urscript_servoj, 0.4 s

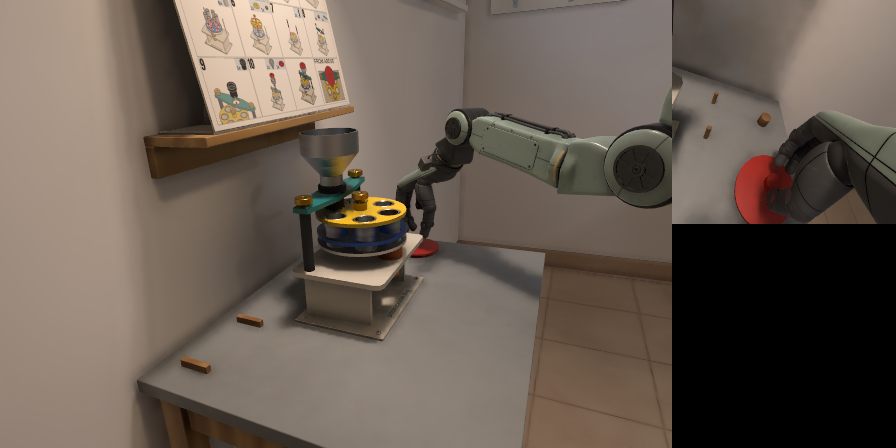R joints 54 22 77 3 -62 -4, 484 -515 58, 1 0 -100, 64 -77 0, 31, tips 20 31 149, 31 81 150, 8 81 150, -14 48 80. Torso joints 654. Camera 500 439 397, 17 -93 -32, -99 -15 -6
servoj([0.9506, 0.3892, 1.3494, 0.0535, -1.0906, -0.0785])
rq_move(186)
set_thumb([0.020, 0.031, 0.149])
set_index([0.031, 0.081, 0.150])
set_middle([0.008, 0.081, 0.150])
set_ring([-0.014, 0.048, 0.080])
set_torso([0.654])

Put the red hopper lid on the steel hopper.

servoj([0.9492, 0.3839, 1.3278, 0.0508, -1.0616, -0.0780])
set_index([0.031, 0.080, 0.150])
